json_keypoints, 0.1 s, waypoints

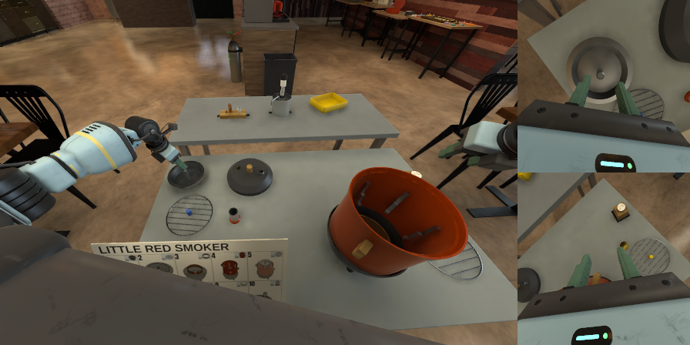R 570 -388 342, 56 -14 -82, -25 -97 0, 47. L 600 439 109, 23 -12 -97, -44 -90 0, 45. Base. Head 12 49. Camera 182 16 627, 64 14 -75, 21 -98 0
{"right": {"points": [503.4, -371.2, 440.2, 578.8, -355.6, 342.2, 561.9, -420.9, 342.0]}, "left": {"points": [572.7, 453.4, 225.1, 585.8, 410.1, 109.3, 614.6, 468.8, 109.0]}, "base": [0.0, 0.0, 0.000], "head": [0.209, 0.855]}

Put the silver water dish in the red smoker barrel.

{"right": {"points": [503.2, -370.1, 440.4, 578.7, -354.5, 342.3, 561.7, -419.8, 342.1]}, "left": {"points": [577.7, 456.0, 194.5, 592.4, 411.9, 79.1, 620.9, 470.7, 78.8]}, "base": [-0.2, 0.1, 0.000], "head": [0.204, 0.855]}
